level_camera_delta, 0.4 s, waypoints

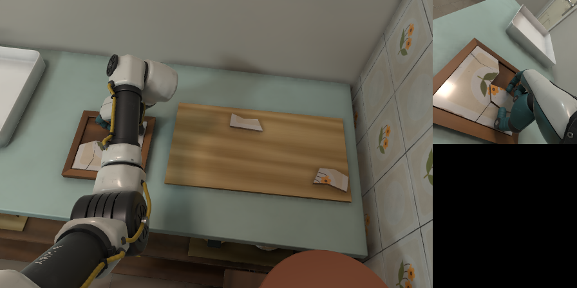R -200 759 496, 1 100 1, -99 1 16, 22, tips 17 22 106, 16 72 109, 6 45 62, -10 42 56, -22 41 51. Base. Camera 779, 4 85 52, 100 -4 0

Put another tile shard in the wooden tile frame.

R500500500500500500499t500499500i500501500m500500500r500500500l500500500 B500500500
